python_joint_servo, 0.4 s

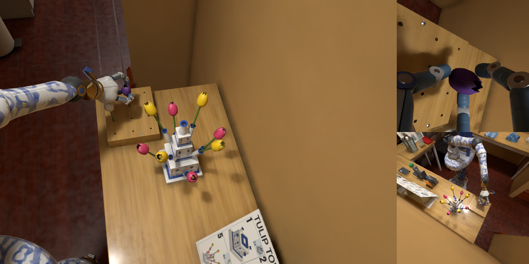R joints -83 66 -32 68 13 11 70, 442 649 917, 55 46 -69, 83 -20 52, 38, tips 0 -26 147, 23 13 147, -23 14 147. Torso joints 582. Base. Camera 477 -60 1794, 19 48 -86, 97 -22 9
arm.servo_j([-1.440, 1.151, -0.563, 1.189, 0.235, 0.184, 1.218])
arm.gripper.move(0.038)
arm.move_thumb(0.000, -0.026, 0.147)
arm.move_index(0.023, 0.013, 0.147)
arm.move_middle(-0.023, 0.014, 0.147)
torso.move(0.582)
base.move(0.000, 0.000, 0.000)

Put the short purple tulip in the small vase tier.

arm.servo_j([-1.436, 1.156, -0.559, 1.183, 0.235, 0.180, 1.216])
arm.gripper.move(0.017)
arm.move_thumb(0.000, -0.018, 0.145)
arm.move_index(0.015, 0.008, 0.144)
arm.move_middle(-0.015, 0.009, 0.144)
